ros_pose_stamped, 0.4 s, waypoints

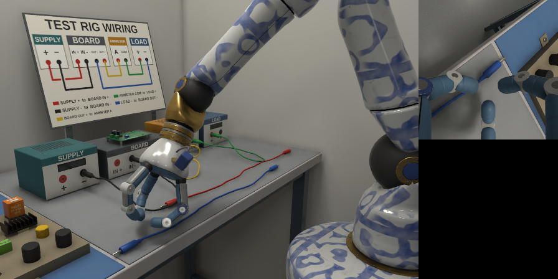R 348 349 37, -9 55 -83, 79 55 28, 27, tips 0 -22 132, 18 11 133, -19 11 132. Base. Camera -138 631 323, 72 -65 -25, -67 -74 0
pose: {position: {x: 0.3479, y: 0.3492, z: 0.0374}, orientation: {x: -0.409, y: -0.864, z: -0.242, w: 0.164}}
gripper: {position: 0.0270}
thumb: {thumb_x: 0.0000, thumb_y: -0.0215, thumb_z: 0.1324}
index: {index_x: 0.0185, index_y: 0.0109, index_z: 0.1327}
middle: {middle_x: -0.0186, middle_y: 0.0108, middle_z: 0.1324}
base: {forward: 0.0000, left: 0.0000, turn_left: 0.000}

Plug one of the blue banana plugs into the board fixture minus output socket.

pose: {position: {x: 0.3418, y: 0.3653, z: 0.0087}, orientation: {x: -0.408, y: -0.865, z: -0.238, w: 0.171}}
gripper: {position: 0.0275}
thumb: {thumb_x: 0.0000, thumb_y: -0.0221, thumb_z: 0.1326}
index: {index_x: 0.0185, index_y: 0.0110, index_z: 0.1327}
middle: {middle_x: -0.0188, middle_y: 0.0108, middle_z: 0.1323}
base: {forward: 0.0002, left: 0.0000, turn_left: 0.000}
